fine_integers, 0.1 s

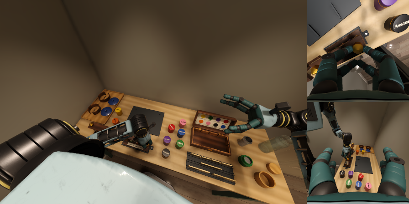R 446 -112 410, -26 96 -12, 95 28 15, 112, tips 19 -66 131, 19 66 131, -19 66 131, -19 -66 131. L 275 185 126, 0 0 -100, -33 -94 0, 19, tips 19 17 130, 19 -18 131, -19 -7 127, -19 4 126. Base. Camera 119 37 748, 56 30 -78, 47 -88 0
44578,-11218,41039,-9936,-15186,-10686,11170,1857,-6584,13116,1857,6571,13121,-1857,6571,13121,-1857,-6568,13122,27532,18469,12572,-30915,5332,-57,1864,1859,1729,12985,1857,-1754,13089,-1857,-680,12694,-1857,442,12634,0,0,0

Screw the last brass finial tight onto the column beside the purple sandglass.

44607,-11280,41004,-9939,-15179,-10673,11170,1857,-6583,13116,1857,6567,13123,-1857,6567,13122,-1857,-6567,13122,28368,19439,12531,-27426,15382,42,357,1859,630,12585,1857,346,12189,-1857,20,12394,-1857,-158,12334,-8,3,-2
